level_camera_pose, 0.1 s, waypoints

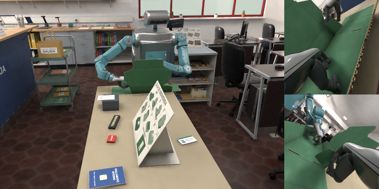R -116 669 1720, 51 86 -2, 85 -51 -17, 0, tips 17 39 106, 20 51 108, 6 44 70. L 78 716 1828, 0 100 1, 39 0 92, 28, tips 16 -17 106, 16 -77 107, 6 -43 74. Base. Camera 715, 0 39 92, 100 0 0
R471667680551586498585449483000t500500500i500500500m500500500 L520679707500600501539500592028t500500500i500500500m500500500 B500500500

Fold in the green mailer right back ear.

R478667683551586497584449485000t500502499i500498499 L520682707501600503540497592034i498488504 B500499501
